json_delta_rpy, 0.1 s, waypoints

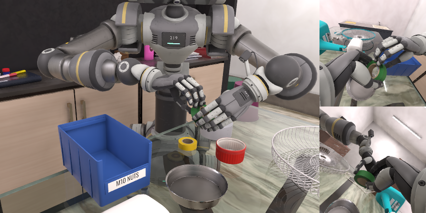R 685 62 214, 36 60 -71, 36 62 70, 25, tips 12 21 104, 18 58 105, 3 59 105, -10 52 101, -23 55 92. L 693 84 195, -39 -63 -67, -86 51 2, 55, tips 13 -6 104, 17 -73 105, 3 -73 105, -11 -68 102, -23 -68 92. Camera 1305 8 432, -94 -5 -34, -6 100 3

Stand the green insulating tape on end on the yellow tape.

{"right": {"position": {"x": -1.9, "y": -2.1, "z": 2.0}, "rotation": {"roll": -0.1, "pitch": 0.2, "yaw": 0.1}, "grip": 0.35, "thumb": {"thumb_x": 0.0, "thumb_y": -3.0, "thumb_z": 0.0}, "index": {"index_x": 0.0, "index_y": 2.9, "index_z": 0.0}, "middle": {"middle_x": 0.0, "middle_y": 2.4, "middle_z": 0.0}, "ring": {"ring_x": -0.5, "ring_y": 9.2, "ring_z": 0.6}, "little": {"little_x": 0.0, "little_y": 8.1, "little_z": 0.0}}, "left": {"position": {"x": 0.0, "y": -0.5, "z": 0.1}, "grip": 0.50, "thumb": {"thumb_x": 1.0, "thumb_y": -17.0, "thumb_z": -1.0}, "index": {"index_x": 0.5, "index_y": 10.9, "index_z": -1.2}, "middle": {"middle_x": 0.4, "middle_y": 6.5, "middle_z": -0.8}, "ring": {"ring_x": 0.1, "ring_y": 0.2, "ring_z": -0.1}, "little": {"little_x": -0.1, "little_y": -0.5, "little_z": 0.1}}}
